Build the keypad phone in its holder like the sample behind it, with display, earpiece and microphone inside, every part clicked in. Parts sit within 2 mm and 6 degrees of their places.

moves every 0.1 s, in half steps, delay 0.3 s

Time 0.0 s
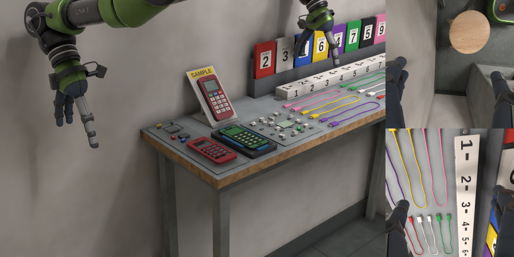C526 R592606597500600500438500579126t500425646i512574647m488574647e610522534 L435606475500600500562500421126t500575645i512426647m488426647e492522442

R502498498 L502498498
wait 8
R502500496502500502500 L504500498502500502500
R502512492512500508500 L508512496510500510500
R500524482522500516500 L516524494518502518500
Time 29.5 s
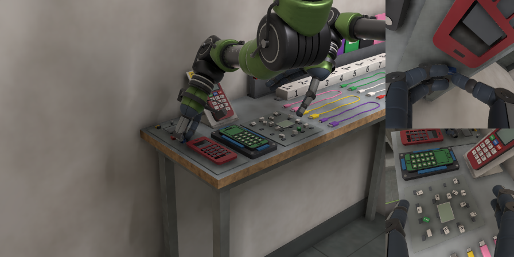C526 R559616539430569485463482591126t500425646i512574647m488574647e640557494 L489634517469594513464500407003t500511630i512489631m488493631e543554450

L502484498504496502500
L510480498518478508500
L522478496532456512500
L534478496544430512500
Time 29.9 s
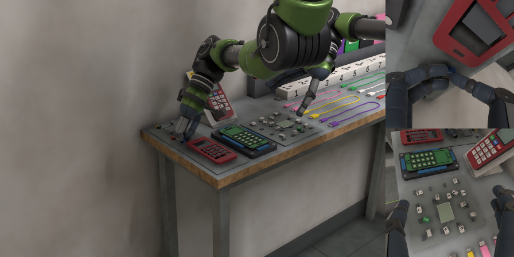C526 R559616539430569485463482591126t500425646i512574647m488574647e640557494 L488633517469594513464501407003t500510630i512489631m488492630e543554450

L544480494548414508500
L548482496546404498500
L550484496544402490500
L550486498538404482500
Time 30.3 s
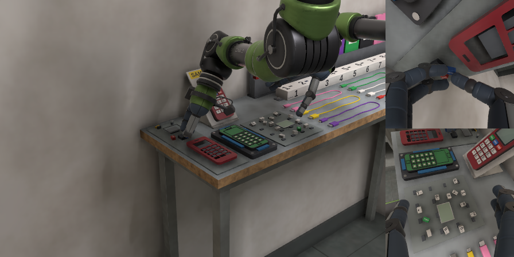C526 R559616539430569485463482591126t500425646i512574647m488574647e640557494 L492630517458589520491518402003t500510630i512489632m488492630e545555445

L550488498534406476500
L548490498530406472500
L548492496526406468500
L548492498520406464500
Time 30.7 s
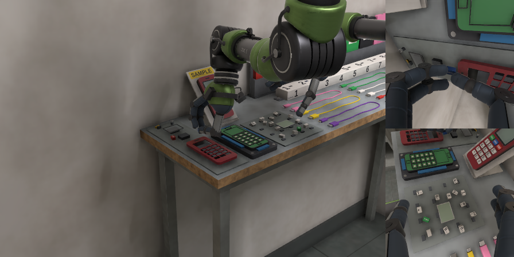C526 R559616539430569485463482591126t500425646i512574647m488574647e640557494 L501627517452587516546540421003t500510630i512489632m488492630e547556442

L550494498514406460500
L548494498506406458500
L548496498500406456500
L548498498494406456500
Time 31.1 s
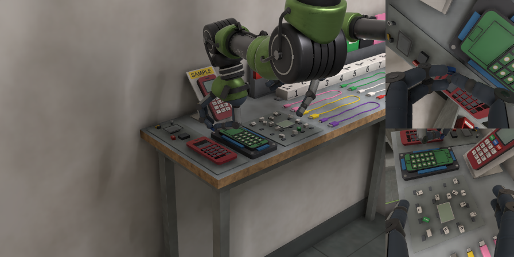C526 R559616539430569485463482591126t500425646i512574647m488574647e640557494 L510626516464593505587536466003t500510630i512489632m488492630e547556440

L548500498486404458500
L548502498478402460500
L544504498470404462500
L538504500466420468500
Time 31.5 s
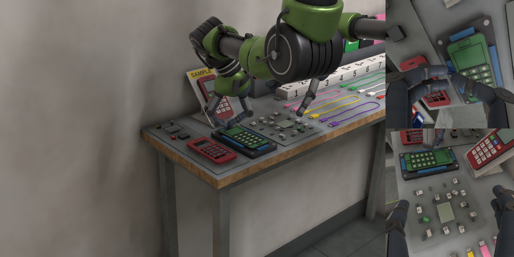C526 R559616539430569485463482591126t500425646i512574647m488574647e640557494 L518626516490599491597511521003t500510630i512489632m488492630e545556441

L526504500468440474500
L516502500478466484500
hold
hold
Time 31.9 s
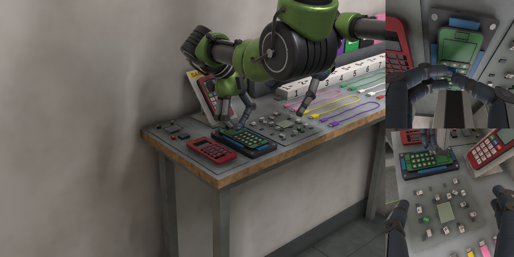C526 R559616539430569485463482591126t500425646i512574647m488574647e640557494 L526627516521595476574501568003t500510630i512489632m488492630e543556443

hold
hold
L500506500500502500500
L500512500500504500500
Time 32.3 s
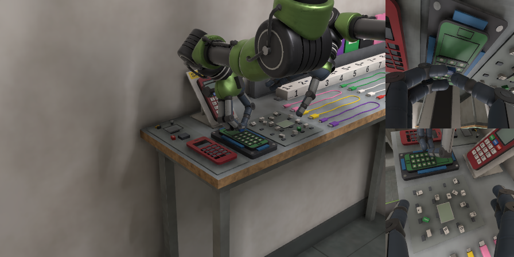C526 R559616539430569485463482591126t500425646i512574647m488574647e640557494 L528627516528592472566502575003t500510630i512489632m488492630e542555445

L500514500
L500512498t500499499
Li500501500
L502502498t500501500i500499500m500499500
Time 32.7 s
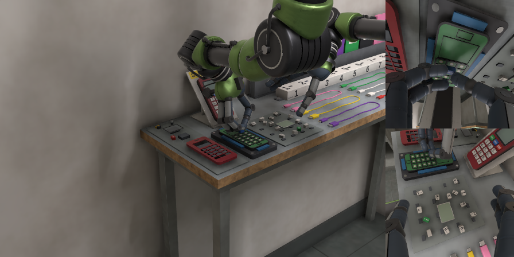C526 R559616539430569485463482591126t500425646i512574647m488574647e640557494 L528628516528592471567502574003t500510630i512489632m488492630e541555446

Lt500502500i500497500m500497500
Lt500504500i500496500m500496500
Lt500505500m500494500
Li500499499
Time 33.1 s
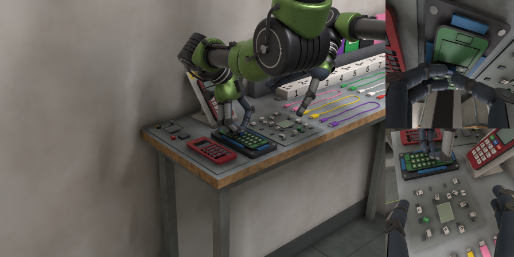C526 R559616539430569485463482591126t500425646i512574647m488574647e640557494 L528630516528592471568502574003t500511630i512489632m488492631e541555446

Lt500502499
L500498498t500503499i500497499m500496500
L500492498t500511500i500489500m500489500
L498486496504500504500t500513500i500487500m500487500
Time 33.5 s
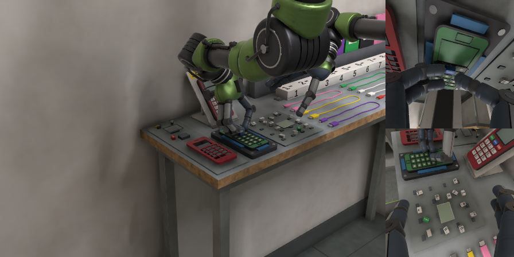C526 R559616539430569485463482591126t500425646i512574647m488574647e640557494 L528630516528592471568502574013t500516630i512486631m488486631e541555446

L492482488520500520500
L484482480538500538500
L480486474546500544500
L480488476542500540500
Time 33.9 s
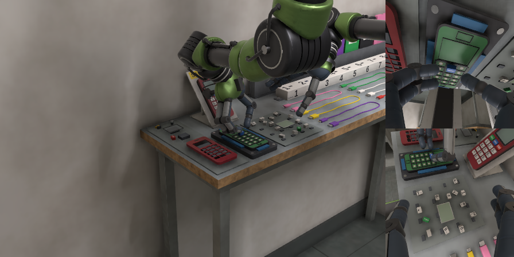C526 R559616539430569485463482591126t500425646i512574647m488574647e640557494 L527628516527592473568502574034t500526630i512475631m488475631e542555446

L484492484528500526500
hold
hold
L500500500500500502500
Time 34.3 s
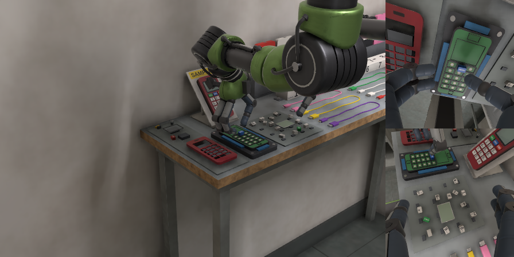C526 R559616539430569485463482591126t500425646i512574647m488574647e640557494 L524626513503600497567500574040t500529630i512472631m488472631e551557429

L502500498
hold
L502500496
L500510494
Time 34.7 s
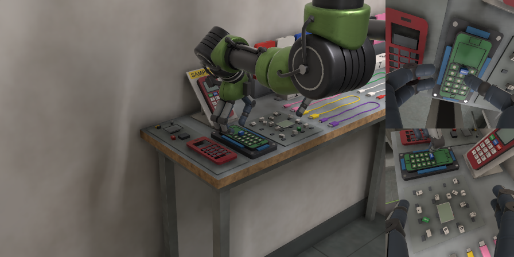C526 R559616539430570485463482591126t500425646i512574647m488574647e640557494 L522626513500600500567500574040t500529630i512472631m488472631e553557425

L498522494
L498526496
L498524498
L500524498
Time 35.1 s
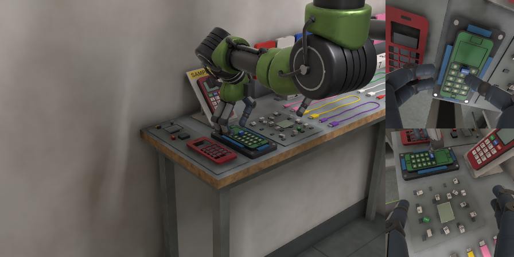C526 R559616539430569485463482591126t500425646i512574647m488574647e640557494 L523627512500600500567500574040t500529630i512472631m488472631e553557425

L502526496
L502526494
Lt500503503
Lt500504504
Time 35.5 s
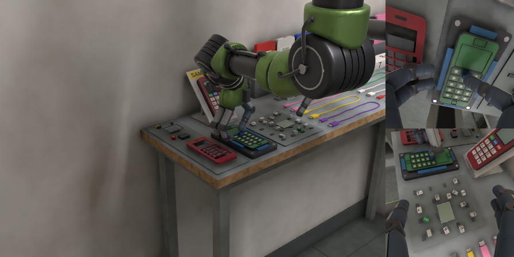C526 R559616539430569485463482591126t500425646i512574647m488574647e640557494 L522630512500600501567499574038t500527628i512472631m488472631e553557426

Lt500505505
Lt500505506
L500516492t500506507
L500500492t500507507
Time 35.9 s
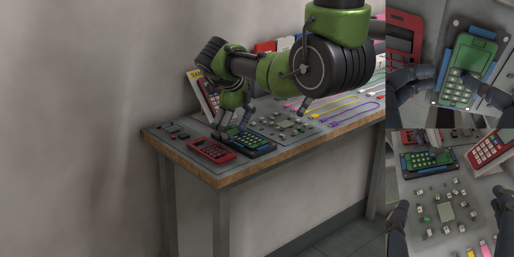C526 R559616539430569485463482591126t500425646i512574647m488574647e640557494 L523631513501600502567498574037t500526626i512472631m488472631e553557426

L500484492
L502476496t500507505
L506472500
L506478502t500499499
Lt500496497
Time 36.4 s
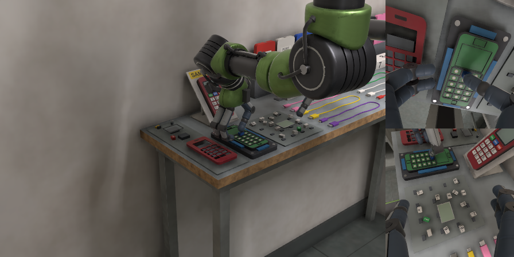C526 R559616539430569485463482591126t500425646i512574647m488574647e640557494 L522630512500600501567499574040t500529631i512472631m488472631e553557425

Lt500496497
Lt500498498
hold
Rt500504500i500496500m500496500 L496498500500496498500t500495499i500504500m500504500
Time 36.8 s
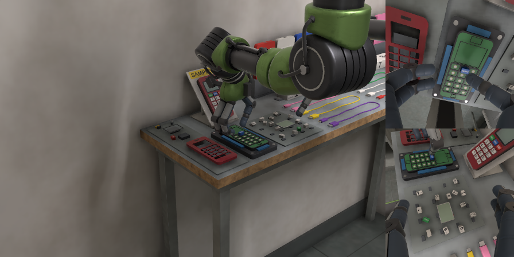C526 R559616539430569485463482591126t500425646i512574647m488574647e640557494 L523626512500600500567500574042t500531632i512472631m488472631e553557425

R502500500t500512500i500488500m500488500 L476494506496476494500t500487500i500512500m500512500
R506498502 L452490512492448490500i500512500m500512500
R510498506t500511499i500490499m500490499 L422490518490420484500t500496498i500503499m500503499
R514500508t500511500i500489500m500489500 L404494522490400478500t500487492i500510495m500510495
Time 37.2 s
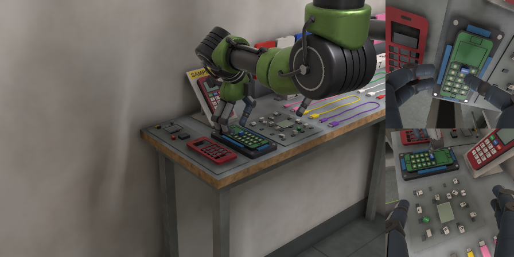C526 R559616539430569485463482591126t500426646i512573647m488573647e640557494 L523626512500600500567500574038t500528630i512473631m488473631e553557425

R518500512i500494500m500494500 L392498524494390474500t500496498i500503499m500502499
R520500512t500513501i500490501m500490501 L388504524498386474500t500489495i500509497m500509497
R520498514t500502500i500498500m500498500 L390510524504386474500t500504504i500499502m500499502
R520498510t500510500i500491500m500491500 L396518522506390476500t500498500i500503500m500503500
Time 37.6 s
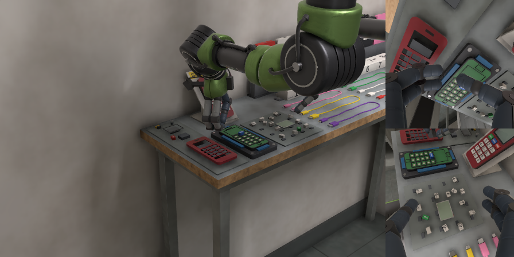C526 R560616540430569485463482591099t500441646i512558647m488558647e640557494 L511625515510599496532500595016t500516627i512483629m488483629e550557431

R516498508t500528496i500478499m500478499 L416520516508408482500t500506504i500497502m500497502
R512500506t500506500i500496500m500496500 L440520510508432488500m500498502
Rt500489500i500507500m500507500 L470514504506462494500
L488506502
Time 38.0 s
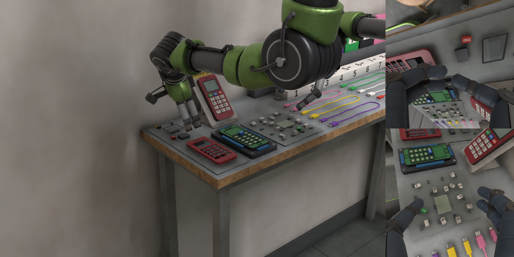C526 R563616543430569485463482591083t500450646i512550647m488550647e640557494 L492627520526596509464501593007t500512627i512488629m488488629e543556437

Ri500507499m500507499 Li500499501
hold
hold
L502510498
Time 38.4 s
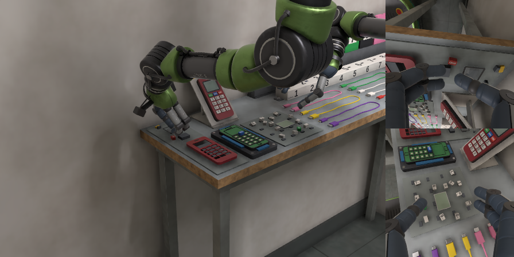C526 R565616544430569485463482591081t500451646i512549647m488549647e639557494 L484629522527594521438501578012t500515629i512486630m488486631e541556438

L502522498
L502526498
L502522498
L502514498
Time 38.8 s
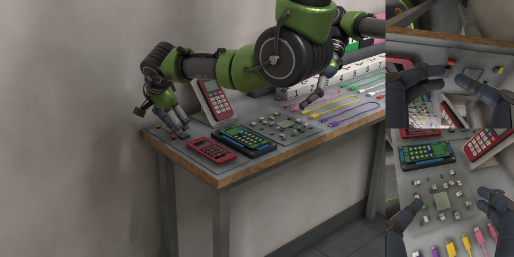C526 R565616544430569485463482591085t500449646i512550646m488550646e639557494 L484630522527594521438500578012t500515629i512486631m488486631e541556438

L500508498t500496500i500504500m500504500
Li500505500m500505500
Lt500495500i500505500m500505500
Lt500495500i500505500m500505500
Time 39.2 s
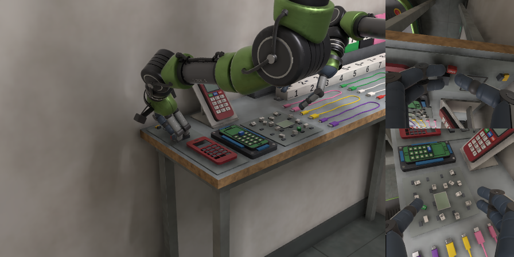C526 R565616544430569485463482591085t500449646i512550646m488550646e639557494 L484634522527594521438500578011t500515629i512486631m488487631e540556439

Lt500498500i500502500m500505500
Lt500499499m500500499
Li500502498m500499499
L502492498
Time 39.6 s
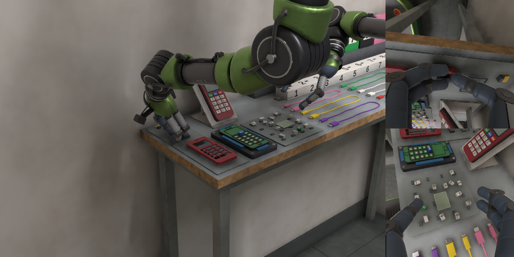C526 R565616544430569485463482591085t500449646i512550646m488550646e639557494 L484634522527594521438500578003t500511630i512489632m488493631e540556439

L504484498502504502500
L508480498510524506500
L516482498520548512500
L524482498526574520500
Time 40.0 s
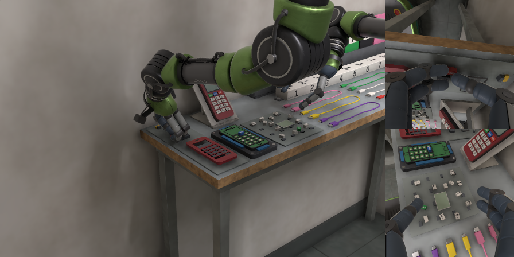C526 R565616544430569485463482591085t500449646i512550646m488550646e639557494 L484634521527594521438500578003t500511630i512490631m488492630e540556439

L530482498526590524500
L532484500522600528500
L534486502516604532500
L536486502510604534500
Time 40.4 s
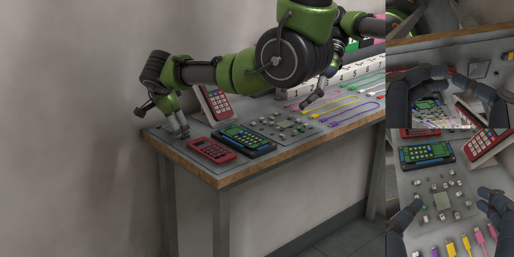C526 R565616544430569485463482591085t500449646i512550646m488550646e639557494 L487631521526594523465487593003t500511630i512490631m488492630e541556437

L538488502506602536500
L538488500502602538500
L540490500498600538500
L542492498492598540500
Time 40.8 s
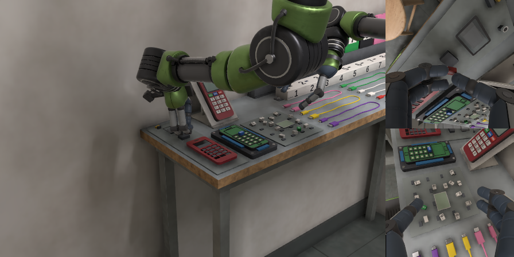C526 R565616544430570485463482591085t500449646i512550646m488550646e639557494 L493629521519597516529478593003t500511630i512490631m488492630e539556439

L542494500490598542500
L542494500486596542500
L542494500484596542500
L542494498480594542500
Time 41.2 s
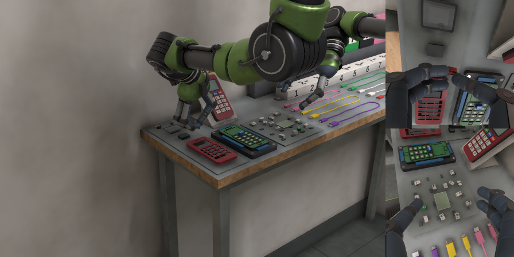C526 R565616544430570485463482591085t500449646i512550646m488550646e639557494 L500627521502600507580494559003t500511630i512490631m488492630e539555442

L542496498478594540500
L542496498476594540500
L542498498474594538500
L542498496474596538500
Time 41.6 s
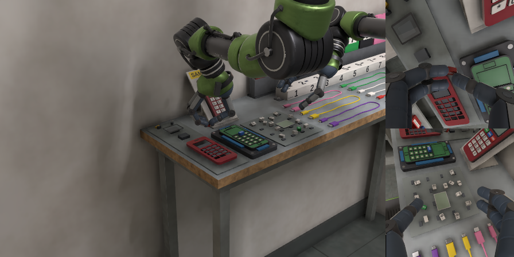C526 R565616544430569485463482591085t500449646i512550646m488550646e639557494 L507626521476597503597524497003t500511630i512490631m488492630e543555444

L540500496472596536500
L540500496470596534500
L540500496468596530500
L540500496468598528500
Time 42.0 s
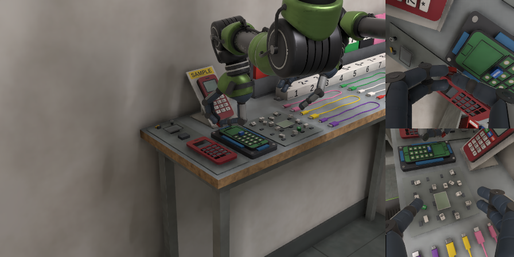C526 R565616544430569485463482591085t500449646i512550646m488550646e639557494 L513626521459591507576538447003t500511630i512490631m488492630e546555445

L538500494468600524500
L536500494466600520500
L536500496466602514500
L536502496464604508500
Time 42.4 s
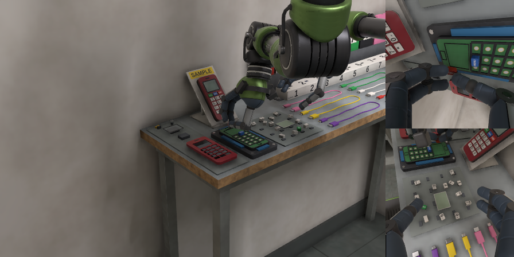C526 R565616544430569485463482591085t500449646i512550646m488550646e639557494 L520626521450585518525534409003t500511630i512490631m488492630e550556443

L534504496464600502500
L526502496466584498500
L518502498472562494500
L510502498482536494500
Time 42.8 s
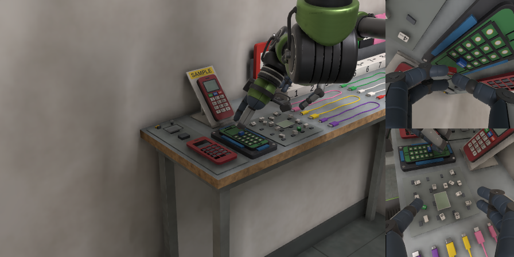C526 R565616544430569485463482591085t500449646i512550646m488550646e639557495 L526627521458586530464514408003t500511630i512490631m488492630e552557437

hold
hold
hold
hold
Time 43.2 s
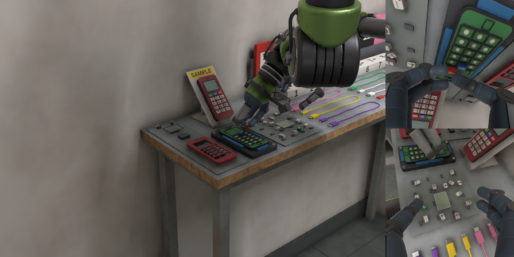C526 R565616544430569485463482591085t500449646i512550646m488550646e639557495 L530627521472592528434503425003t500511630i512490631m488492630e552557434

L502506496500502500500
L502512496
L502514496
L502510498500502500500i500501500
Lt500499500
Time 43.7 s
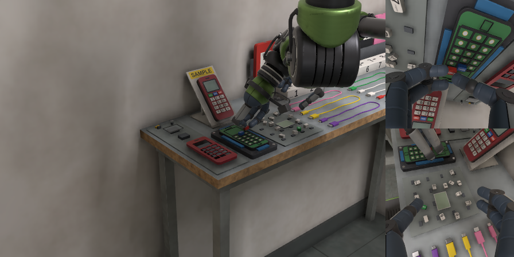C526 R565616544430569485463482591085t500449646i512550646m488550646e639557495 L530628521472592528433502426003t500511630i512490631m488492630e552557434

Lt500501500i500499500m500499500
Lt500503500i500498500m500497500
Lt500504500i500496500m500496500
Lt500504500m500495500
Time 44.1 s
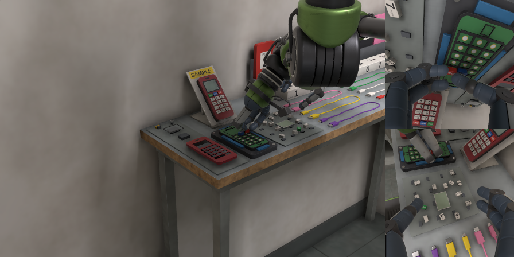C526 R565616544430569485463482591085t500449646i512550646m488550646e639557495 L530630521472592528432502427003t500511630i512489631m488492630e552557434

hold
hold
Lt500506501i500496500m500496501
L500494498t500516500i500488499m500488500
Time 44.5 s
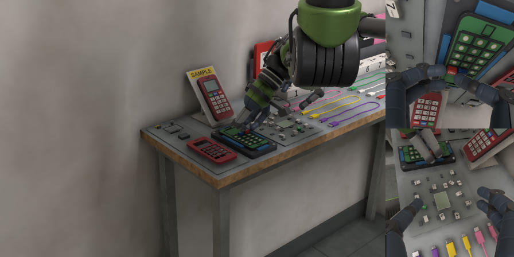C526 R565616544430569485463482591085t500449646i512550646m488550646e639557495 L530630521472592528432502427010t500514629i512486631m488488630e552557434

L500488498500502498500t500520500i500487499m500487500
L504484500490510490500t500516500m500490500
L510482506478518482500t500503500
L520484512464528472500t500497500
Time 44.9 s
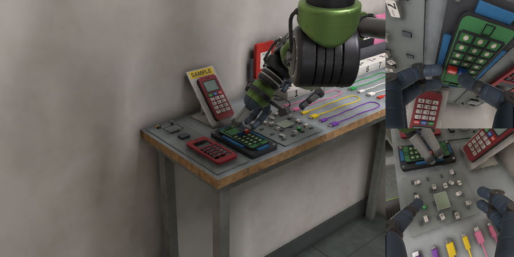C526 R565616544430569485463482591085t500449646i512550646m488550646e639557495 L530629521472592528432502427028t500524629i512479631m488480630e552557434

L526490514456534468500
L524494512460532472500t500497500m500499500
L518496510468524478500
L512496504482514488500
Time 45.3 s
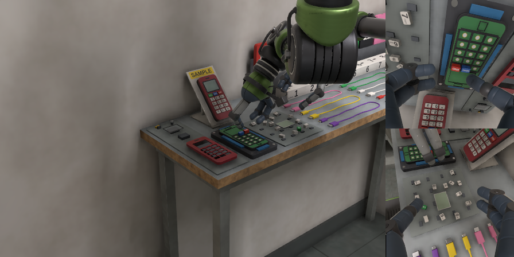C526 R565616544430569485463482591085t500449646i512550646m488550646e639557495 L533627522489598514422500437041t500531629i512472630m488473630e552556440

hold
hold
L500498498500500500500
hold
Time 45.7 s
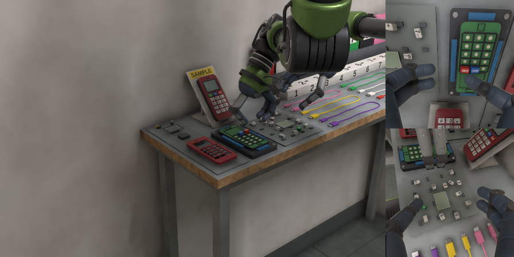C526 R565616544430569485463482591085t500449646i512550646m488550646e639557495 L536626523500600500416500446040t500529629i512472630m488472630e552555447

L500502498
L504510498500508500500
L506520498500516500500
L506522498500516500500
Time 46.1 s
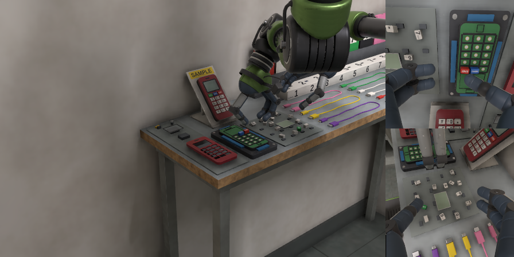C526 R565616544430569485463482591085t500449646i512550646m488550646e639557494 L536626523500600500416500446040t500529629i512472630m488472630e552555447

L502516498500508500500
L500510500500494500500
L498506502500484500500
L498506500500484500500
